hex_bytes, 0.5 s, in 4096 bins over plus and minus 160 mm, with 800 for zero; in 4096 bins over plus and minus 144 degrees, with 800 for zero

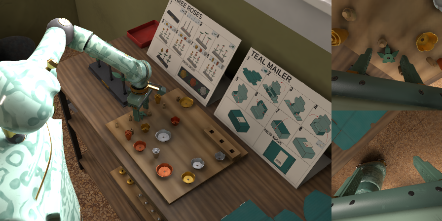R 171 901 243, 0 100 0, 17 0 -99, 110. L -100 1096 1019, 0 100 0, -43 0 -90, 62. Base. Camera 1127, 0 73 68, 100 1 0

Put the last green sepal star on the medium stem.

8008008008008008000007FF80385E800800800A41800800800
